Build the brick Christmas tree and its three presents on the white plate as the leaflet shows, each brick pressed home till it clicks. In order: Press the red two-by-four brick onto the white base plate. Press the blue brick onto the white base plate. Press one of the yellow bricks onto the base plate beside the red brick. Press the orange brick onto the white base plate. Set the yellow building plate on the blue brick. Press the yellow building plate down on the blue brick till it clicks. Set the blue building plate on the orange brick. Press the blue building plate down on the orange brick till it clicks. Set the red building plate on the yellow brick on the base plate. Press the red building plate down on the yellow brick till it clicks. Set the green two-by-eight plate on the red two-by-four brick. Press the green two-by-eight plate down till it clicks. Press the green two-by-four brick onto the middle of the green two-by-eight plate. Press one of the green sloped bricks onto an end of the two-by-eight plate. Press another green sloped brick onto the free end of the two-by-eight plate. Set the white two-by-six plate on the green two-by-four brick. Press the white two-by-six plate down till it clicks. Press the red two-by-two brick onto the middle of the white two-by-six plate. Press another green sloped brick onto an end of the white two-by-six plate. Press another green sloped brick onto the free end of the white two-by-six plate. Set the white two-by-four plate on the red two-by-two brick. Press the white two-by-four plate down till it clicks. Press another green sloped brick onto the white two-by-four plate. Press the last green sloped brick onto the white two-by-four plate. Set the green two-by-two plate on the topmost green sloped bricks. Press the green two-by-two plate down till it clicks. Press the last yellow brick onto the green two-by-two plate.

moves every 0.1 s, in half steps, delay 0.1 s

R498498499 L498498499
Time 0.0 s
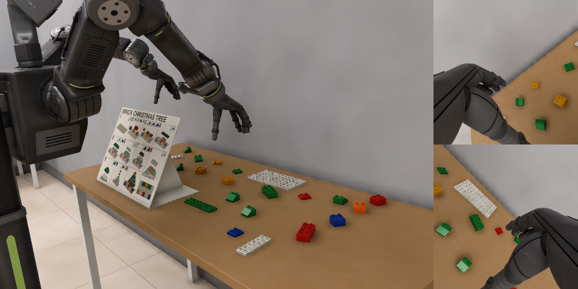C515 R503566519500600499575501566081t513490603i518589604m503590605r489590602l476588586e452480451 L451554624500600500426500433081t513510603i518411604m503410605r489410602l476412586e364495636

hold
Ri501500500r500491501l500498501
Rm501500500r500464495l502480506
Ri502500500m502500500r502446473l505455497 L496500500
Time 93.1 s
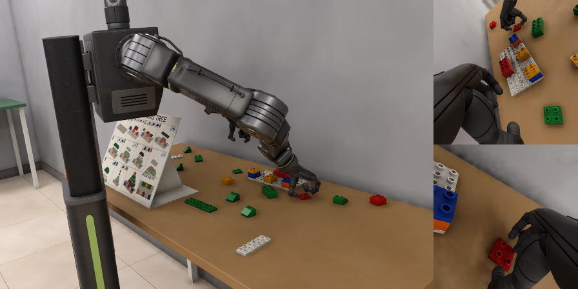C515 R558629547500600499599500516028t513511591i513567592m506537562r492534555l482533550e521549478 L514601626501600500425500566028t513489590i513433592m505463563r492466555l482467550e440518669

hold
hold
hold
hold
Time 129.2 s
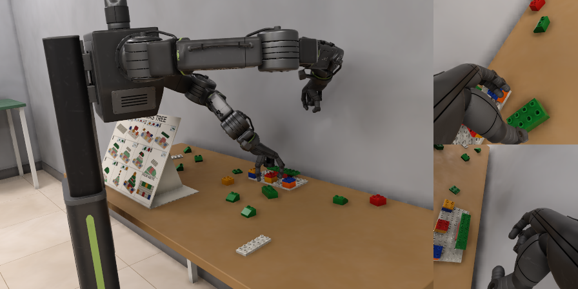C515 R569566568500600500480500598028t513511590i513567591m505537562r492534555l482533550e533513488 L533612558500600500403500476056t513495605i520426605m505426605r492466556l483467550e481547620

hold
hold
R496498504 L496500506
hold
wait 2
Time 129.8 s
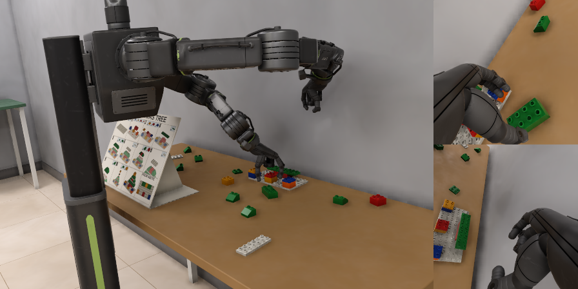C515 R569566569500600500480500598028t513511590i513567591m505537562r492534555l482533550e533513488 L533613559500600500403500476056t513495605i520426605m505426605r492466556l483467550e481547621

hold
L498502500i500501500m500501500
L500518502500502500500t500496500i500506500m500505500
L500538502500504498500
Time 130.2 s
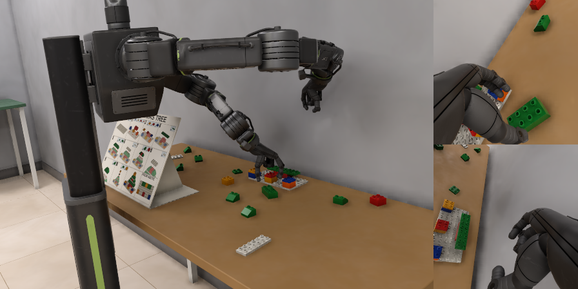C515 R569566569500600500480500598028t513511590i513567591m505537562r492534555l482533550e533513488 L533613559500600500403500476054t513495605i520428605m505428606r492466556l483467550e481547620

L500550502i500506500m500505500
L498552502t500497500i500505500m500505500
L498542502t500497500i500505500m500505500
L498534502t500496500i500505500m500505500
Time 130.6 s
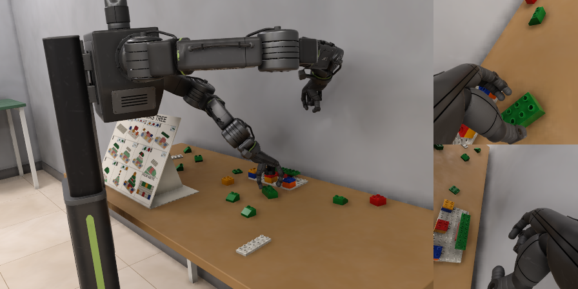C515 R569566569500600500480500598028t513511590i513567591m505537562r492534555l482533550e533513488 L533621559500600500403500477043t513490605i520435605m505434606r492466556l483467550e479551619

Lt499496500i500505500m500506500
Lt499496500i500505500m500506500
Lt500495500i500505500m500506500
Lt500495500i500505500m500506500
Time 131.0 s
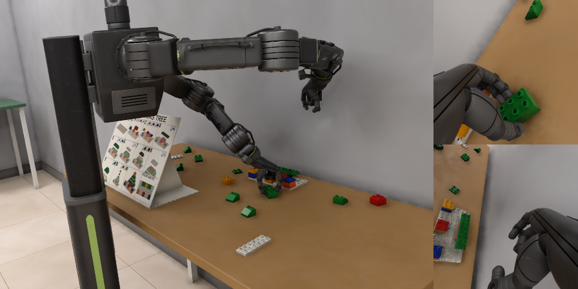C515 R569566569500600500480500598028t513511590i513567591m505537562r492534555l482533550e533513488 L533624559500600500403500477032t512486605i520441605m505441606r492466556l483467550e479552618

Lt500495500i500505500m500506500
Lt500498499i500501500m500501499
Lt501488498i499504499m500505498r500500499l500500499
Lt502478495i499508498m500509496r500500497l500500498
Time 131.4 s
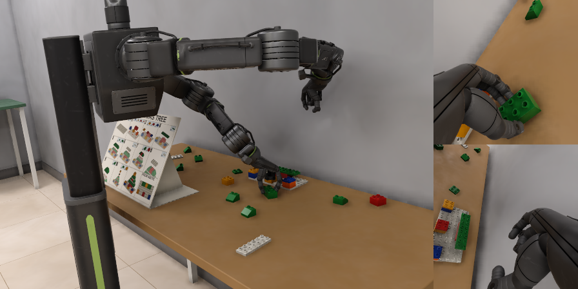C515 R569566569500600500480500598028t513511590i513567591m505537562r492534555l482533550e533513488 L533624559500600500403500477028t513484605i520443605m505443605r492466556l483467550e479552618

Lt502473492i499512496m499512495
Ll500500498
Lt502474492i498514496m499514495r500500498l500500498
Lr500500498
Lr500500498l501500498
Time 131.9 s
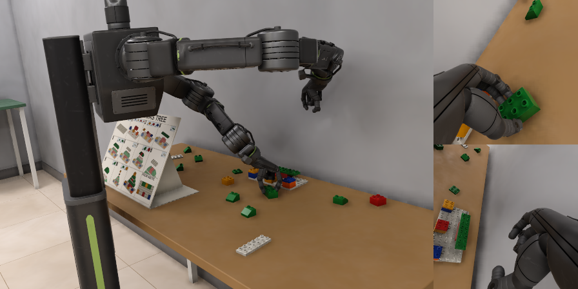C515 R569566569500600500480500598028t513511590i513567591m505537562r492534555l482533550e533513488 L533624559500600500403500477026t513482605i520443605m505444605r492466552l482467547e479552618

L498490500
L498480500t502473491m500514494r500500498l500499498
L498462500e509478511
L498446502e513470515
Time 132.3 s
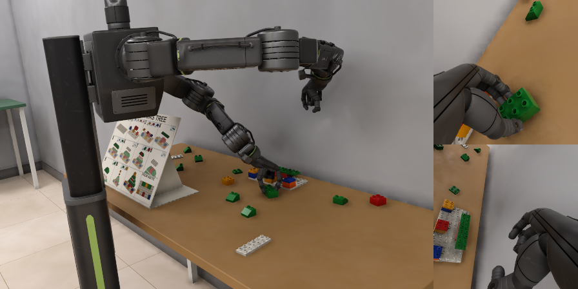C515 R569566569500600500480500598028t513511590i513567591m505537562r492534555l482533550e533513488 L533622559500600500403500477026t513482605i520444605m505444606r492466550l482467545e479551619

L498418504500498500500r500499498l500499498e517458521
L500394508500494500500e527434524
L507370520500488500500e539394526
L516362537500480500500e545358525
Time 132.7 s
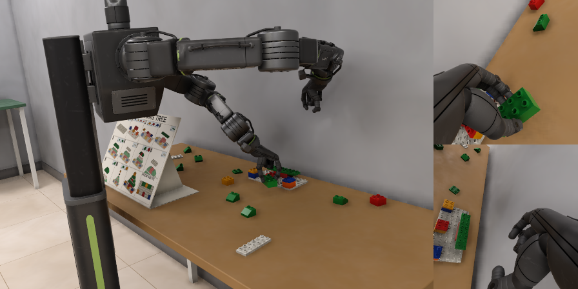C515 R569566569500600500480500598028t513511590i513567591m505537562r492534555l482533550e533513488 L534610560501600500403501476026t513482605i520444605m505444606r492465548l482465543e483542622

L530392570500472502500r499499499e535354528
L544438601502466502500e518376529
L555496621500460502500e502428528
L559540629500456502500
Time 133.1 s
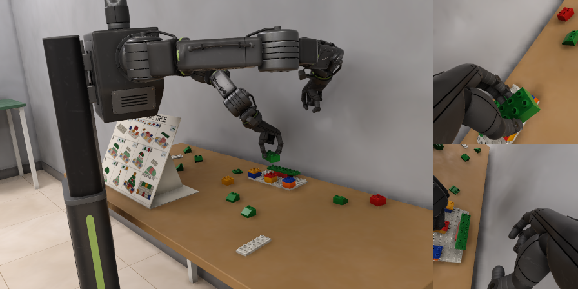C515 R569566569500600500480500598028t513511590i513567591m505537562r492534555l482533550e533513488 L539595570500600500407500462026t513482605i520444605m505444606r491465547l482465543e487523627

L553570623500456500500
L548582611500458500500
L535582586502468500500
L523572561502480498500
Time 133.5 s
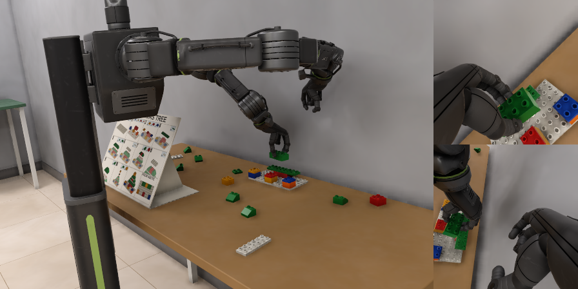C515 R569566569500600500480500598028t513511590i513567591m505537562r492534555l482533550e533513488 L547605588499600499418499442026t513482605i520444605m505444606r491465547l482465543e485528628

L510548535502490498500
hold
L498512506
L498504502
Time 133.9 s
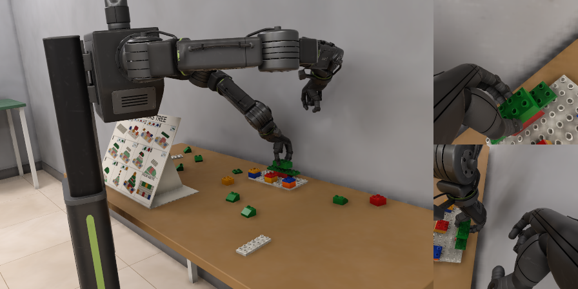C515 R569566569500600500480500598028t513511590i513567591m505537562r492534555l482533550e533513488 L550613594500600500422500437026t513482605i520444605m505444606r491465547l482465543e484532627

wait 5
L498498500
hold
hold
L500500506500498498500
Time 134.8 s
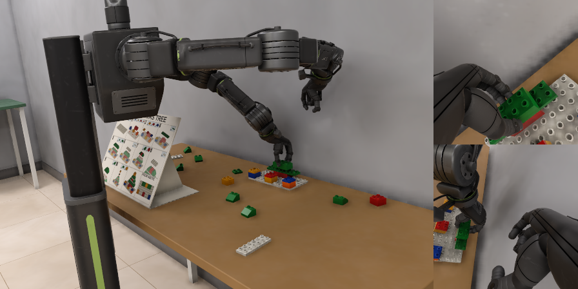C515 R569566569500600500480500598028t513511590i513567591m505537562r492534555l482533550e533513488 L550613594500600500422500437026t513482605i520444605m505444606r491465547l482465543e484533627

L499504510
L499506512500498496500
L499506510500498498500
L499506510
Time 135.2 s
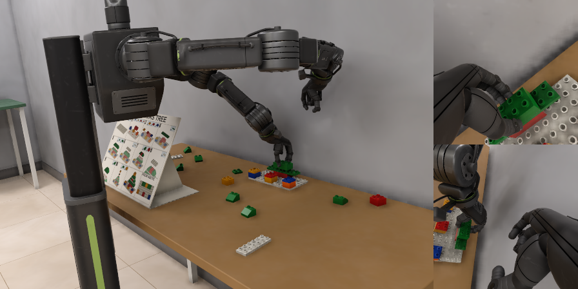C515 R569566569500600500480500598028t513511590i513567591m505537562r492534555l482533550e533513488 L550614596501600500423501436026t513482605i520444605m505444606r491465547l482465543e484533628

L500506508
L498506506
L498506502
hold
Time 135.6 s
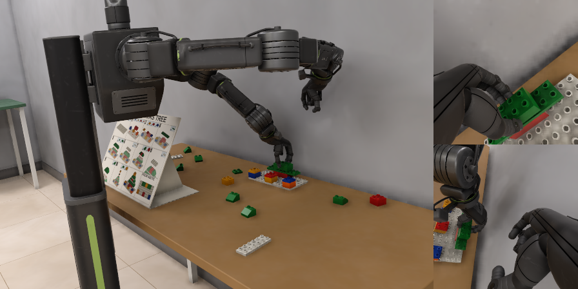C515 R569566569500600500480500598028t513511590i513567591m505537562r492534555l482533550e533513488 L550615596501600500423501436026t512482605i520444605m505444606r491465547l482465543e484534628

hold
hold
L498506500t503470489i498515494m499516493r500499500
L498512500t504467487i498517494m499517492
L496516500t504466487
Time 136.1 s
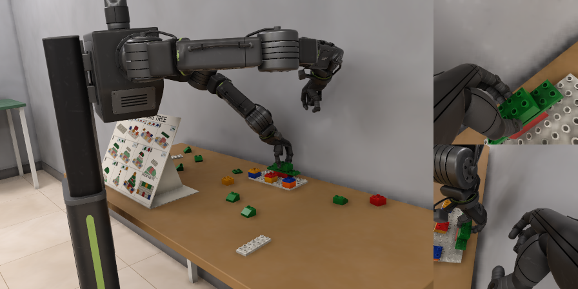C515 R569566569500600500480500598028t513511590i513567591m505537562r492534555l482533550e533513488 L550615596501600500423501436025t512482604i519444605m505444605r491464547l482465543e484534627

L496518500
L496522500
L496526500
L496530500
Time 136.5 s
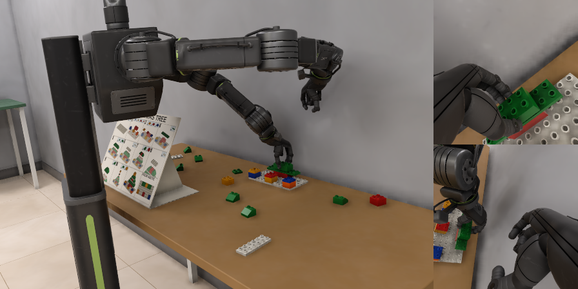C515 R569566569500600500480500598028t513511590i513567591m505537562r492534555l482533550e533513488 L550616596502600500423502436025t512482604i520444605m505445605r491464547l482465543e484535627

R500500502 L496530500
L496528500
hold
hold
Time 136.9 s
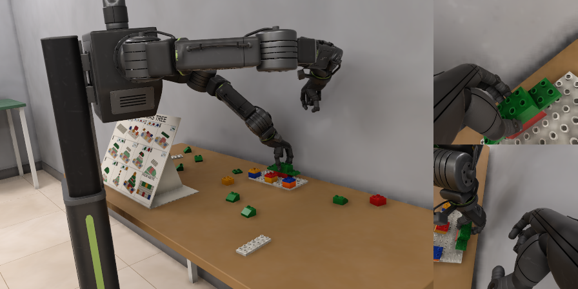C515 R569566569500600500480500598028t513511590i513567591m505537562r492534555l482533550e533513488 L551617596502600501423502436025t512483604i520445605m505445604r491464547l482465543e484536626

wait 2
L496516500t503473491i499512496m499512496
L496508500t501490498i500504499m500504499
L496502500t500501500i500499500m501500500
L496496500t500501500m500499500
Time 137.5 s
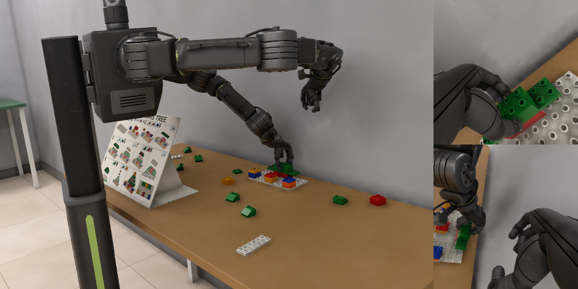C515 R569566569500600500480500598028t513511590i513567591m505537562r492534555l482533550e533513488 L551617596501600500423501436027t512484604i520444605m505444604r491464547l482465543e483536626

L496486500t500501500i499498500m500499500
L496474500t500501500i500498500m500498500
L496462500t500504500i500494500m500494500r500501501l500500501
L496450500500502500500t500508499i500489500m500487500r500500503l501502502
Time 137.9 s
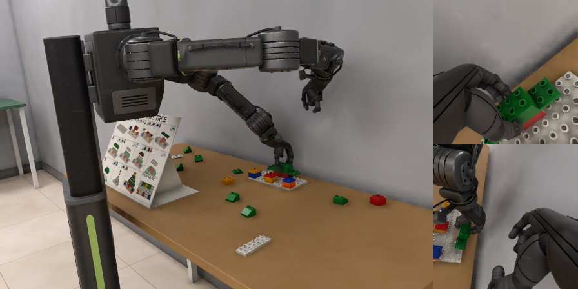C515 R569566569500600500480500598028t513511590i513567591m505537562r492534555l482533550e533513488 L550616596501600500423501436031t512486604i520442605m506442604r491464547l482465543e483535628

L494428494500508500500t500510500i500486501m500486501r500502505l500501504e501454524
L489408487500520500500t501507500i500489500r500501503l500501503e500438532
L474392466500536500500r500502503e496424540
L457386444500554502500m500498500r500501503l500500501e490420543
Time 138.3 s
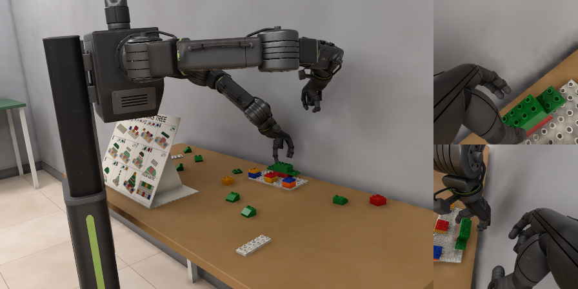C515 R569566569500600500480500598028t513511590i513567591m505537562r492534555l482533550e533513488 L550605595502600500420501440055t513495604i520427605m506428605r492466552l482467546e483526633

L442398419500566502500t500499500l500500501e492428532
L433418400500574502500t500499500l500500501e495440520
L430444390500578502500r500500502l500500501e500460506
L432464384500578502500l501500501e506472492
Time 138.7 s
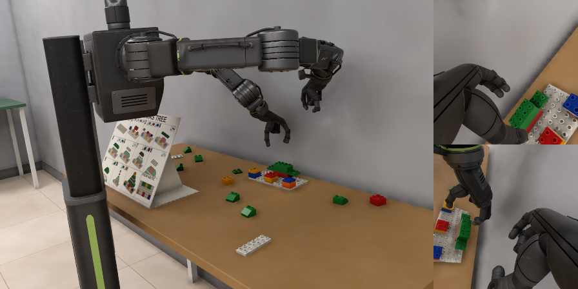C515 R569566569500600500480500598028t513511590i513567591m505537562r492534555l482533550e533513488 L542590583501600500404501471056t513495604i520426605m506426605r492466554l482467548e482516637

L434482384500580502500l501500501e511484483
L436496384500580502500l500500501e515492475
L436508384500580502500l500500501e520494465
L438516382498580502500l500500501
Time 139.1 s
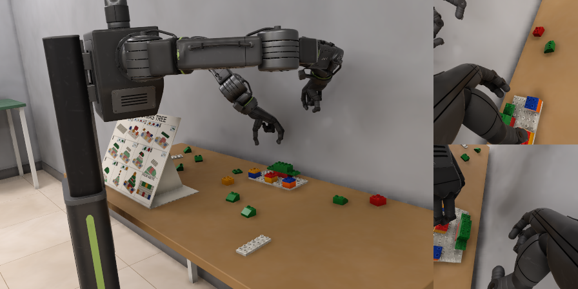C515 R569566569500600500480500598028t513511590i513567591m505537562r492534555l482533550e533513488 L532587565501600501401501512056t513495604i520426605m506426605r492467556l482467549e484514633

L441526381498580502500
L441536379498580502500
L441552377500578502500
L441566375500576500500e524554423
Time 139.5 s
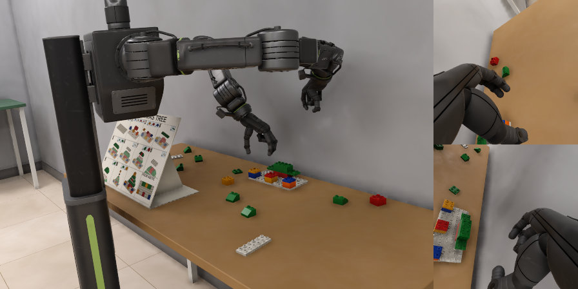C515 R569566569500600500480500598028t513511590i513567591m505537562r492534555l482533550e533513488 L523591547500600501414499552056t513495604i520426605m506426605r492467556l482467549e488516625

L447582381500570500500e514588425
L452594393498562500500e500614434
L464594420498544500500e485624451
L475586447498528500500e474616468
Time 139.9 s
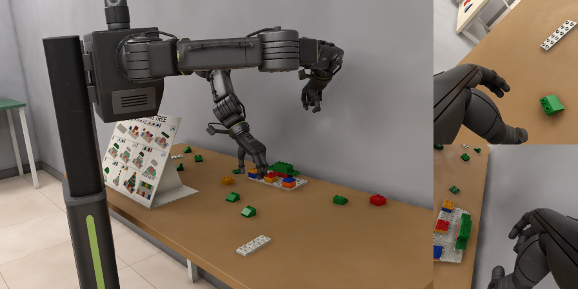C515 R569566569500600500480500598028t513511590i513567591m505537562r492534555l482533550e533513488 L516604529499600501439498579056t513495604i520426605m506426605r492467556l482467549e490530614

L485560473
L491534487
hold
hold
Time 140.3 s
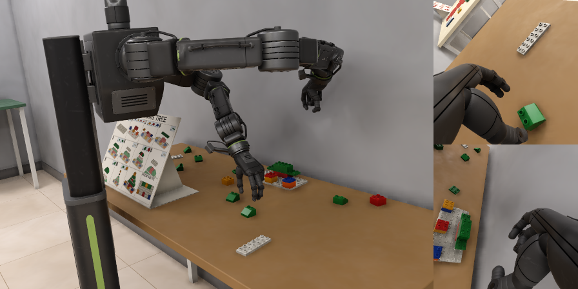C515 R569566569500600500480500598028t513511590i513567591m505537562r492534555l482533550e533513488 L514613524499600501446499584056t513495604i520426605m506426605r492467556l482467550e487540611

hold
hold
L498522502498500498500t500496500i500504500m500503500e488528501
L498542502t500494500i500506500m500505500e476552501
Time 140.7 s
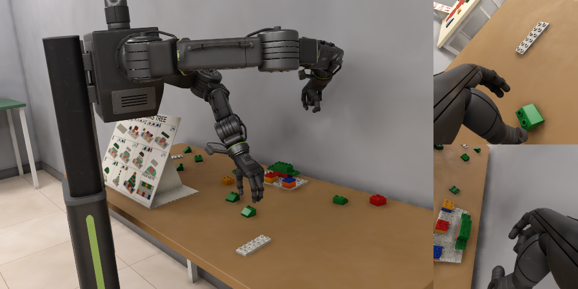C515 R569566569500600500480500598028t513511590i513567591m505537562r492534555l482533550e533513488 L514613524499600501446499584056t513495604i520426605m506426605r492467556l482467549e487541611

L498556502i500506500m500505500e468568498
L498556502498500498500t500495500i500505500m500505500e466566496
L498546502t500496500i500505500m500505500e468556496
L498536502t500496500i500505500m500505500e474542495
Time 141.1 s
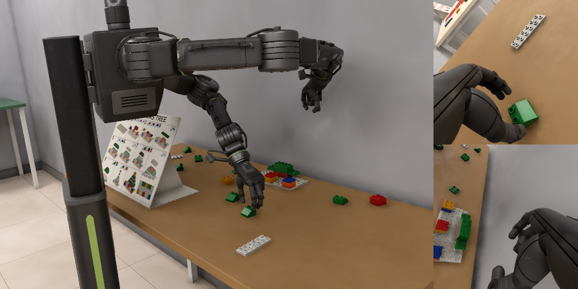C515 R569566569500600500480500598028t513511590i513567591m505537562r492534555l482533550e533513488 L514621524500600500446500584043t513488604i520433605m506432605r492467556l482467549e482551611

L498522502t500496500i500505500m500505500e482526497
Lt500496500i500505500m500505500
Lt499496500i500504500m500505500
Lt499496500i500504500m500505500
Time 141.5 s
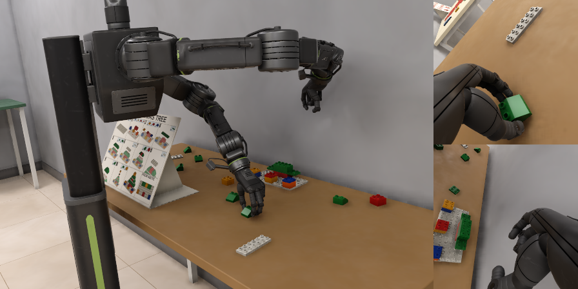C515 R569566569500600500480500598028t513511590i513567591m505537562r492534555l482533550e533513488 L514625524500600500446501584032t513484604i520439605m506439605r492467556l482467549e480554611

Lt500496500i500504500m500505500
Lt500499500i500499500m500501500
Lt501490498i499504499m500504498r500500499
Lt502480495i499508498m499508497r500500497l500500498
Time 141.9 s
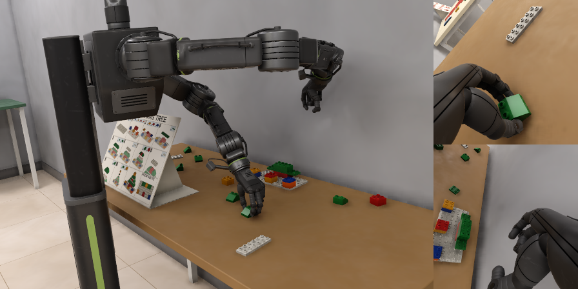C515 R569566569500600500480500598028t513511590i513567591m505537562r492534555l482533550e533513488 L514625524500600500446501584029t512483605i520441605m506441606r492467556l482467549e480554611

Lt502474492i499512497m499512495l501500498
Lt502476493
Lt502476492i499513496m500513495r500500498l501499498
L498490500r500500498l500500498
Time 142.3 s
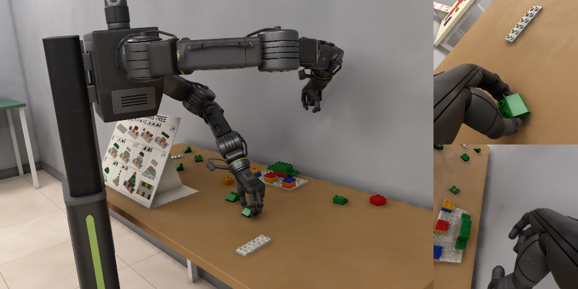C515 R569566569500600500480500598028t513511590i513567591m505537562r492534555l482533550e533513488 L514625524500600500446501584026t513481604i520442605m505442605r492467553l483467548e480554611

L498480500r500500498l500500498
L498462500i498513497r500500498l500500498
L496444502500498500500
L498416502500490500500r500500498l500499498
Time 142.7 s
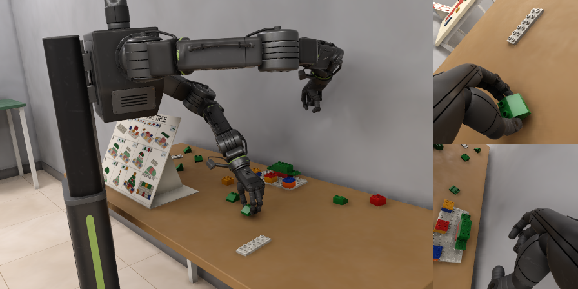C515 R569566569500600500480500598028t513511590i513567591m505537562r492534555l482533550e533513488 L514622524501600499446501584026t513481604i520442605m506442605r492467551l482466545e480552612

L500390504500476500500
L503364510500458500500e517462523
L511350519500442500500r500499499l500499499
L522352533500430500500
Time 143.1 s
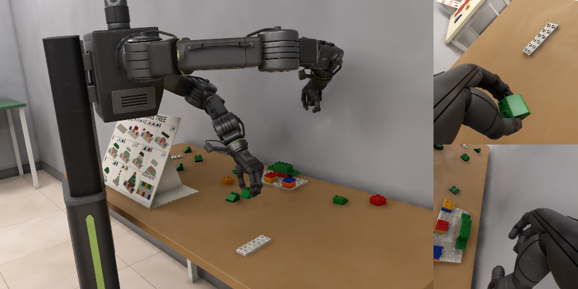C515 R569566569500600500480500598028t513511590i513567591m505537562r492534555l482533550e533513488 L515605525500600500435501576026t513481604i520442605m506442605r492467549l482466544e483547616

L535366552500424500500e521446517
L548400575500420500500e525424525
L561434592500420500500r500499499e524408531
L568472604500420500500e523402527
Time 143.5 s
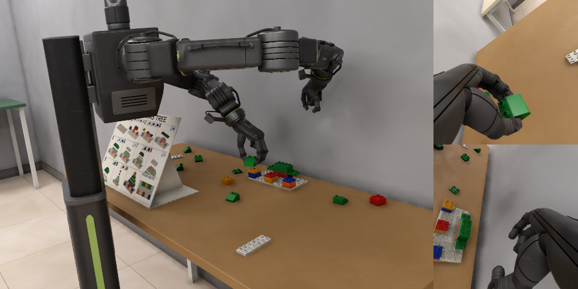C515 R569566569500600500480500598028t513511590i513567591m505537562r492534555l482533550e533513488 L520586533500600499410500544026t513481604i520442605m506442605r492466548l482465543e486538619

L574498610500420500500e517410525
L574518612502418500500e515418513
L574530614502420500500e514430501
L578540616502420500500r499499499e510448497
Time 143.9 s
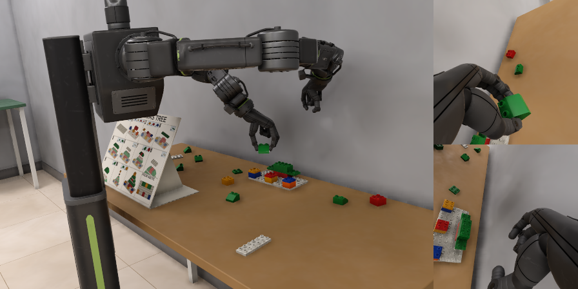C515 R569566569500600500480500598028t513511590i513567591m505537562r492534555l482533550e533513488 L532586549500600499400500503026t513481604i520442605m506442605r492465547l482465543e488525622

L579548621500420500500e506472494
L581556625500422500500e505492490
L583562629500426498500e503514488
L577570624502436498500
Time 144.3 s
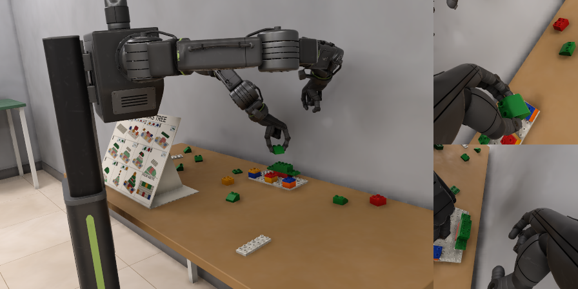C515 R569566569500600500480500598028t513511590i513567591m505537562r492534555l482533550e533513488 L544593568499600499408499462026t513481604i520442605m506442605r491464547l482465543e489521622

L570576614502448498500
L553576589502464498500
L537570562
L518550537
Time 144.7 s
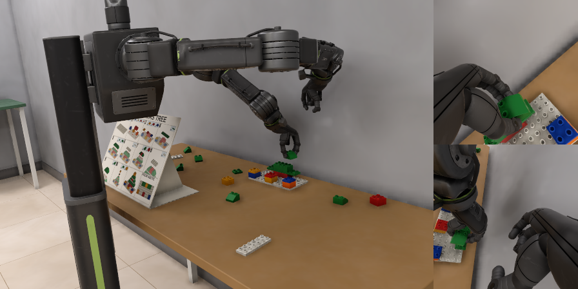C515 R569566569500600500480500598028t513511590i513567591m505537562r492534555l482533550e533513488 L555605584499600499422499438026t513481604i520442605m506442605r491464547l482465543e488529619

hold
L500512508
L498504502500500500500
hold
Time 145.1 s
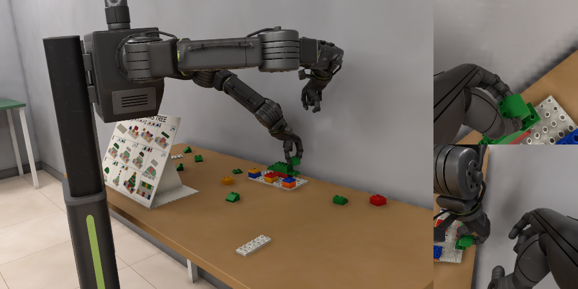C515 R569566569500600500480500598028t513511590i513567591m505537562r492534555l482533550e533513488 L557610588500600500423500436026t513481604i520442605m506442605r491464547l482465543e488531619

hold
hold
L494506498500498496500
L492512498498496494500
